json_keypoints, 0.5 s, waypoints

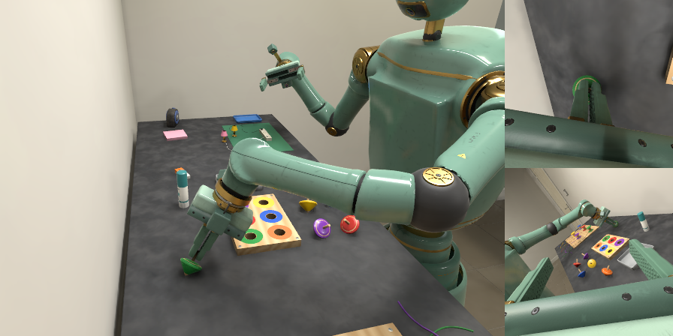R 368 -314 1045, 42 91 -7, 84 -41 -35, 110. L 691 186 839, 48 -3 -87, -83 29 -47, 5. Camera 737 749 1290, -23 -87 -44, -97 25 2
{"right": {"points": [317.9, -422.6, 1052.9, 313.4, -286.9, 1067.3, 422.7, -340.8, 1022.0]}, "left": {"points": [633.2, 190.3, 944.4, 681.0, 189.7, 833.6, 701.5, 182.6, 845.3]}}

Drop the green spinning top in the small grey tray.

{"right": {"points": [317.5, -422.5, 1053.1, 312.9, -286.8, 1067.4, 422.3, -340.7, 1022.3]}, "left": {"points": [623.4, 172.7, 1020.2, 673.9, 171.3, 910.9, 690.4, 165.5, 920.4]}}
